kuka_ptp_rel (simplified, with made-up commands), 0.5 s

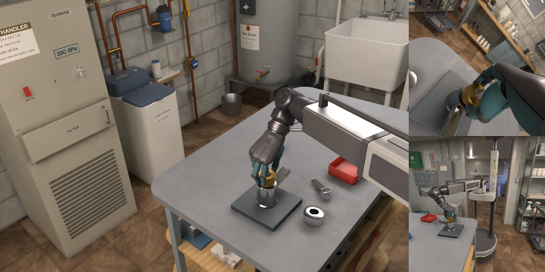R joints 11 90 179 36 -98 -110, 680 -13 1001, 8 0 -100, -17 99 -1, 46, tips 16 17 122, 24 77 123, 6 78 123, -8 28 68, -17 31 58. Torso joints 708. Camera 75 590 1678, 71 -47 -53, -59 -80 -9

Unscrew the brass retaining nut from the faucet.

PTP_REL {A1 0.85, A2 -0.01, A3 -32.7, A4 1.75, A5 9.99, A6 13.73}
GRIP(55.3)
SET_thumb({thumb_x -0.6, thumb_y -5.9, thumb_z 0.1})
SET_index({index_x 0.2, index_y 5.7, index_z -0.2})
SET_middle({middle_x -0.1, middle_y 4.1, middle_z 0.0})
